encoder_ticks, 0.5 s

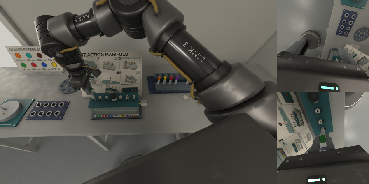R joints 113 -15 -115 72 -65 31 110, 518 81 208, -1 1 -100, -94 34 1, 19. L joints 156 48 -139 112 -83 38 -156, 419 420 381, 0 0 -100, 92 -39 0, 110. Torso joints 773. Base. Head -21 52. Camera 119 -27 622, 58 -22 -79, -36 -93 0
3338,1873,736,2873,1305,2403,3298,19,3822,2600,469,3319,1099,2484,279,110,773,0,0,2048,1807,2639

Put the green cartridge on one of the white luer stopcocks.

3336,1874,736,2876,1306,2400,3300,30,3822,2599,469,3319,1098,2485,278,110,773,0,0,2048,1808,2639
